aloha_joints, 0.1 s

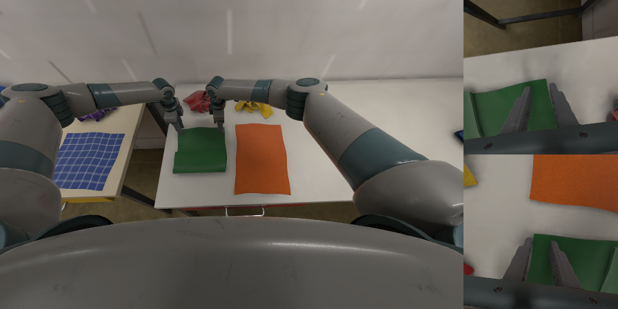R joints 71 0 -99 60 77 -72 -29, 655 60 841, 1 0 -100, -100 -4 -1, 34. L joints 73 38 -101 82 78 -67 -39, 643 272 841, 0 0 -100, 100 5 0, 34. Torso joints 841. Base. Head 0 62. Camera 122 2 1546, 47 0 -89, 0 -100 0
[1.268, 0.660, -1.771, 1.432, 1.368, -1.162, -0.685, 0.27, 1.234, 0.008, -1.726, 1.042, 1.339, -1.265, -0.512, 0.27, 0.841, 0.000, 0.000, 0.000, 0.000, 1.082]

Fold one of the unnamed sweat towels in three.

[1.263, 0.657, -1.772, 1.425, 1.366, -1.157, -0.688, 0.27, 1.229, 0.005, -1.727, 1.033, 1.337, -1.261, -0.517, 0.27, 0.841, 0.000, 0.000, 0.000, -0.001, 1.081]
